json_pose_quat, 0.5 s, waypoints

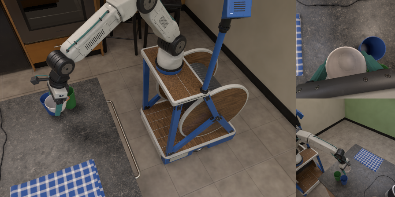R 932 229 128, 36 6 -93, 15 -99 0, 85. Camera 816 959 938, -26 -59 -77, -93 38 3
{"arm": {"position": [0.932, 0.229, 0.128], "rotation": [0.016, -0.979, -0.074, -0.187], "gripper": 0.085}}

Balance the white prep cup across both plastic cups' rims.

{"arm": {"position": [0.927, 0.146, 0.143], "rotation": [0.001, -0.982, -0.023, -0.186], "gripper": 0.079}}
